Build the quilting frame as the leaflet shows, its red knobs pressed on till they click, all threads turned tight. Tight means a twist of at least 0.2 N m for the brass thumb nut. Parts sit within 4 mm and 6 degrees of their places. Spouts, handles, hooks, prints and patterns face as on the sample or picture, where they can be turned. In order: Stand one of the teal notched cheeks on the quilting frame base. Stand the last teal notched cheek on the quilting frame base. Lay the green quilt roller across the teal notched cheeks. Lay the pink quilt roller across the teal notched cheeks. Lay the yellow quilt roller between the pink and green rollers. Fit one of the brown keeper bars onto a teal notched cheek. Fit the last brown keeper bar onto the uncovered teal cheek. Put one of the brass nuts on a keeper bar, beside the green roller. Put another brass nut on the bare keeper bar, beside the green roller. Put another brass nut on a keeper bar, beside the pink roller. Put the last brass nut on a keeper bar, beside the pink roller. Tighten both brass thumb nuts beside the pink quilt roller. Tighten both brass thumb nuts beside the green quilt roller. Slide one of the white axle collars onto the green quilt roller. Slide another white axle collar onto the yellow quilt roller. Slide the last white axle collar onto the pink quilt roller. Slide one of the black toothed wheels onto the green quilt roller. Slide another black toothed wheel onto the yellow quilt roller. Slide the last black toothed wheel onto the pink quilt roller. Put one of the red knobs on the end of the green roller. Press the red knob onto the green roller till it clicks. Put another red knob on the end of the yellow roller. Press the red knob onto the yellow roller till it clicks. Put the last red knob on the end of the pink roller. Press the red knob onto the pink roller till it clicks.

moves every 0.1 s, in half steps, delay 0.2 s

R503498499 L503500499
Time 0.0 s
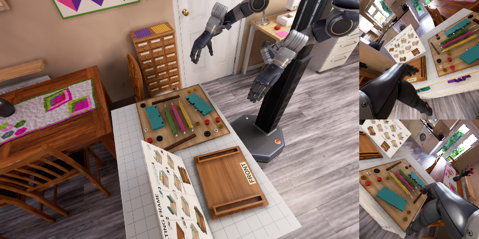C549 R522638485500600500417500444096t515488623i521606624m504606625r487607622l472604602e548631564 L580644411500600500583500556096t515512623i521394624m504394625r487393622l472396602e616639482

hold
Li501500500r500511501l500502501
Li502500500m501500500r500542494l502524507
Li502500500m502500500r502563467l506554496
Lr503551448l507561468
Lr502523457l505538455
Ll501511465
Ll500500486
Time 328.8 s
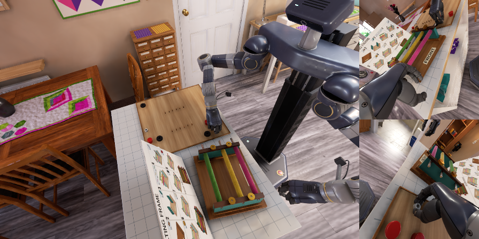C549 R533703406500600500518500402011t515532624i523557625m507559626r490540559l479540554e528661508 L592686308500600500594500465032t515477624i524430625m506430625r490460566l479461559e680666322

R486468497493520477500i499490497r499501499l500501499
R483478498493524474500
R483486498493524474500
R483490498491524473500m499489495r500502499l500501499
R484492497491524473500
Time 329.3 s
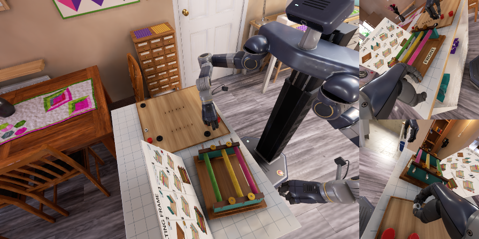C549 R530694405518598493500493400011t515532624i524557626m507559626r490542557l478541552e528660510 L592686308500600500594500465032t515477624i524430625m506430625r490460566l479461559e680666322

R484492497493524474500e512514508
R484494497493524474500
R486496497493524474500
R485496499492526476500
R485498499492526476500
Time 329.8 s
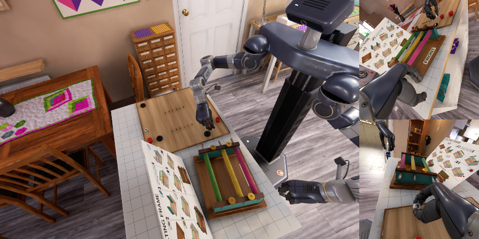C549 R526692403539590479475488404011t515532624i524557626m507559626r490543556l478542551e532665512 L592686308500600500594500465032t515477624i524430625m506430625r490460566l479461559e680666322

R486498497493524474500
R486498497491524473500t503520492
R486500497492524476500e517518506
R487500498492524476500e516514508
R487500498493524474500
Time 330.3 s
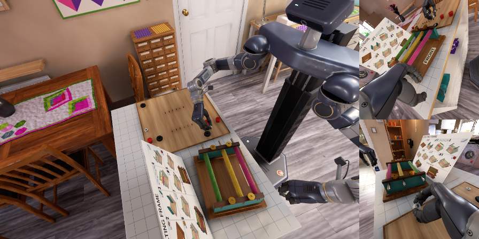C549 R522691401552576461450491414011t515533624i524557626m507559626r490543556l478542551e538672513 L592686308500600500594500465032t515477624i524430625m506430625r490460566l479461559e680666322

R487500498491524473500
R488500497493524474500
R488500497493524474500
R488500497492524476500
R488502497492524476500
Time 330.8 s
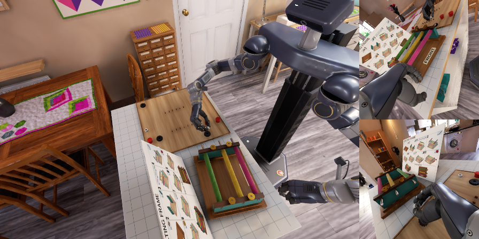C549 R519690399558559444430500428011t516533623i524557626m507559626r490543556l478542551e543677515 L592686308500600500594500465032t515477624i524430625m506430625r490460566l479461559e680666322

R488502497493524474500
R491502496493524474500e515508505
R491500496493524474500e513506504
R489500495492524476500e514510503
R492502494490524475500e513510502
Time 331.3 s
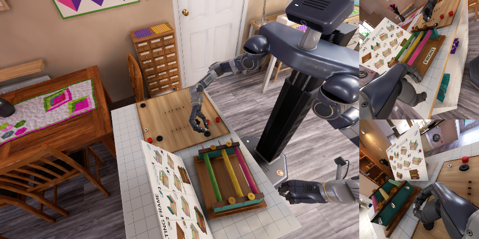C549 R515690397555539427417514445011t516533623i524557626m507559626r490543556l478542551e548681516 L592686308500600500594500465032t515477624i524430625m506430625r490460566l479461559e680666322

R492502494491524473500e511508501
R491500491493524474500t503520493i497490496m498488494
R491500491493524474500
R491502491493524474500
R493502488493524474500
